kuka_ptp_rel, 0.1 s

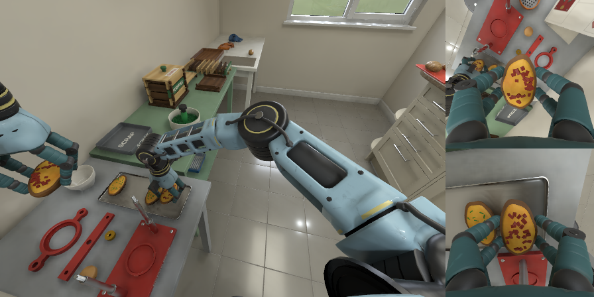R joints 93 0 -118 64 -74 66 10, 515 20 55, 1 0 -100, -65 -76 0, 46, tips 19 -33 131, 19 29 131, -19 29 131, -19 -31 131. L joints 124 46 -100 103 -68 104 146, 437 199 342, 0 10 -99, 1 99 10, 41, tips 19 28 131, 19 -29 131, -19 -33 131, -19 30 131. Torso joints 703. Base. Head -22 44. Camera 131 -29 606, 66 -27 -70, -37 -93 0

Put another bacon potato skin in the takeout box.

R: PTP_REL {A1 3.27, A2 1.11, A3 0.31, A4 2.32, A5 1.83, A6 1.25, A7 1.86}
R: GRIP(30.8)
L: PTP_REL {A1 0.06, A2 -0.05, A3 0.04, A4 -0.08, A5 0.06, A6 0.08, A7 -0.02}
L: GRIP(26.1)
